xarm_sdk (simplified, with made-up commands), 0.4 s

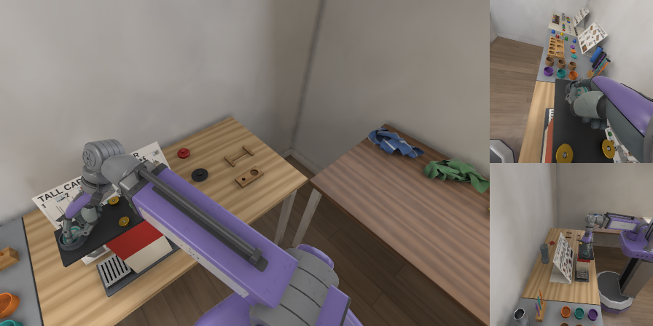R 464 305 310, -29 1 -96, 35 93 -10, 0, tips 33 78 94, 29 110 116, 6 29 74, -8 26 69, -19 29 65. Base. Camera 21 129 894, 55 -36 -75, -55 -84 0
arm.set_servo_cartesian([464.5, 305.4, 309.7, -174.2, -15.9, 157.8])
arm.set_gripper_position(0)
arm.move_thumb(32.7, 77.7, 94.3)
arm.move_index(29.0, 110.2, 115.5)
arm.move_middle(5.7, 28.8, 74.3)
arm.move_ring(-8.1, 26.1, 68.7)
arm.move_little(-19.4, 28.9, 64.6)
base.move(0.0, 0.0, 0.0)

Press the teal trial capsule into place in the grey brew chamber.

arm.set_servo_cartesian([466.1, 290.4, 309.1, -174.1, -15.9, 157.9])
arm.move_thumb(32.8, 78.4, 94.2)
arm.move_index(28.6, 110.7, 115.8)
arm.move_middle(5.7, 28.8, 74.1)
arm.move_ring(-8.4, 26.0, 68.9)
arm.move_little(-18.6, 29.0, 64.5)
